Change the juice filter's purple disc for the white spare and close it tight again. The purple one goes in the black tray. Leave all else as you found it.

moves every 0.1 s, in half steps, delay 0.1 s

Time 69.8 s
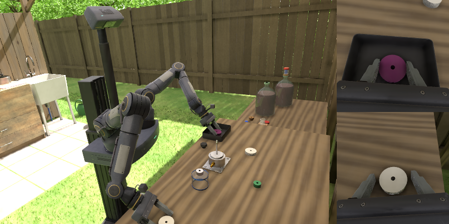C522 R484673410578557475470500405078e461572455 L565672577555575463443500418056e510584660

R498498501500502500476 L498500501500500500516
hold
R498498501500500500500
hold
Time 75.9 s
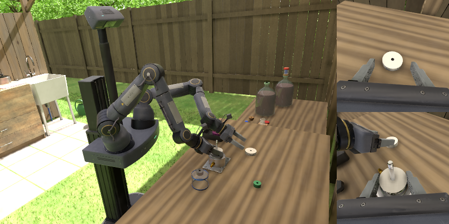C522 R549657501577557527534500406057e476554509 L589663522577554466460500408078e535604615

hold
hold
hold
hold
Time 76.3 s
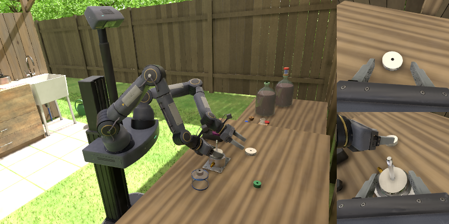C522 R549659501577557528534500406075e477555508 L589663522577554466460500408078e535604615

R498498501
hold
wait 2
R478484493
R460470483500500500474
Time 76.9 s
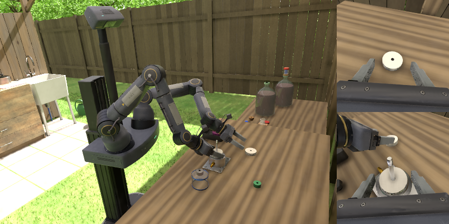C522 R549658501577558528534500406078e477555509 L589663522577554466460500408078e535604615

R460462462499504498500
R476466439501508497500e475480473
R513484419502514499500e500506471
R550504409502518499500e524530472
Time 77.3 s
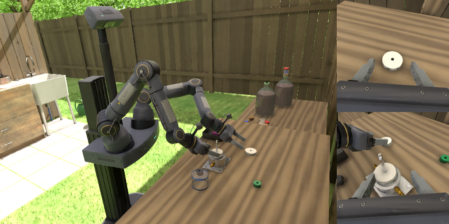C522 R543651491579557524530500404069e471549504 L589663522577554466460500408078e535604615

R568514407501520497500e537542473
R570514407501522497500
R567514410501522497500
R568516407501522497500
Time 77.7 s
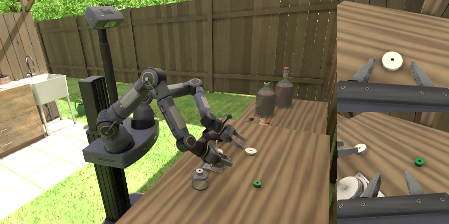C522 R557654471582556513515500401052e477557498 L589663522577554466460500408078e535604615

R569522416498518497500e537562473
R564528431498516497500e537566480
R547534459e532558486
R530534484502506499500
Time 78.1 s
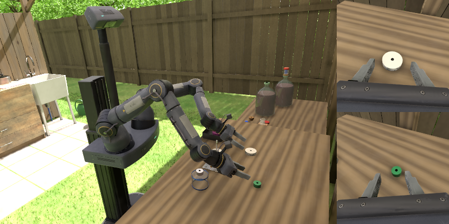C522 R571660455584554503503500400052e484569492 L589663522577554466460500408078e535604615

R513518498
R504506502
hold
hold
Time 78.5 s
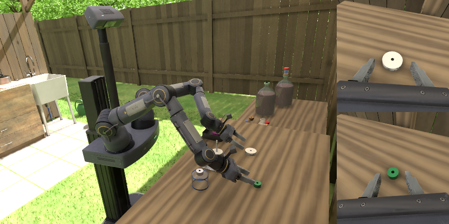C522 R574664454584554502502500400052e487574491 L589663522577554466460500408078e535604615

R508510502
R518522502
R526528502
R523526502
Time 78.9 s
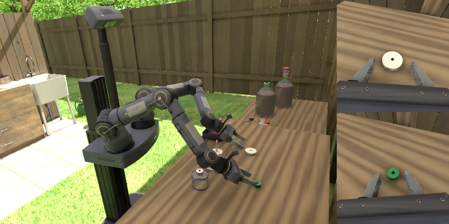C522 R577667454584554502502500400052e488577490 L589663522577554466460500408078e535604615

R520520501
R517514501
R517512501
R516510502
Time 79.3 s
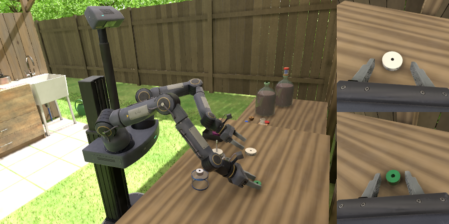C522 R582672454584554502502500400052e490583489 L589663522577554466460500408078e535604615

R509504503
hold
hold
R497498499500500500476
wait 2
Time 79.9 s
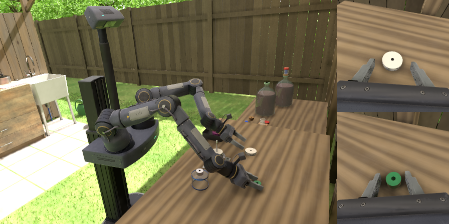C522 R584673454584554502502500400052e491586489 L589663522577554466460500408078e535604615

hold
hold
hold
hold
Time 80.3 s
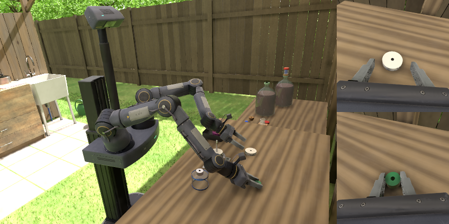C522 R584673454584554502502500400031e491586489 L589663522577554466460500408078e535604615

hold
R498474501499500498496
R495446503e492466513
R483424521500496500500e482440519
R468418543500490500500e473426525
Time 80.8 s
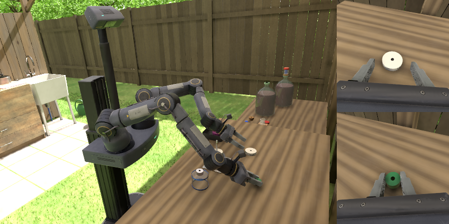C522 R584667454584554501502500400031e490582490 L589663522577554466460500408078e535604615

R453422563500486500500
R443436577498484501500
R440446583500484500500
R439446584500482500500e455432533
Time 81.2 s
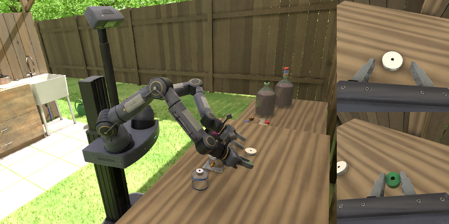C522 R575652466584554508510499401031e483565496 L589663522577554466460500408078e535604615

R437444585501482502500e449434532
R437444585501482502500e444438528
R437444585500482500500
R439450582500482500500
